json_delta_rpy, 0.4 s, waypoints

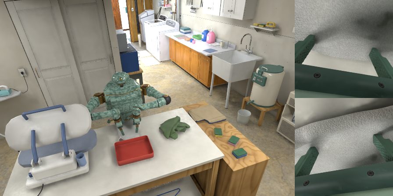R 421 -79 20, 1 18 -98, -100 0 -1, 108. L 423 45 20, 0 -17 -98, -100 -1 0, 108. Base. Camera 1820 -99 1162, -84 17 -51, 25 97 -8

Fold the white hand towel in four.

{"right": {"position": {"x": -0.7, "y": 0.1, "z": -8.1}, "rotation": {"roll": 0.0, "pitch": 0.1, "yaw": -0.1}, "grip": 0.99}, "left": {"position": {"x": 0.2, "y": -0.4, "z": -8.2}, "grip": 0.99}, "base": {"forward": 0.2, "left": 0.0, "turn_left": 0.0}}
